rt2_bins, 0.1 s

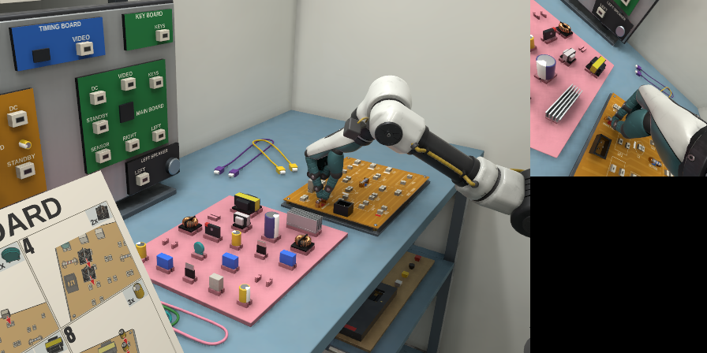R 492 -380 43, 0 0 -100, 93 -37 0, 0, tips 14 40 124, 17 49 125, 7 43 71, -10 40 63, -21 39 56. Base. Camera 420 589 489, 17 -90 -40, -98 -20 3

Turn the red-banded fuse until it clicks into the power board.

0 128 128 126 128 128 128 255 127 122 131 127 134 130 128 128 128 128 128 128 128 128 127 128 128 128
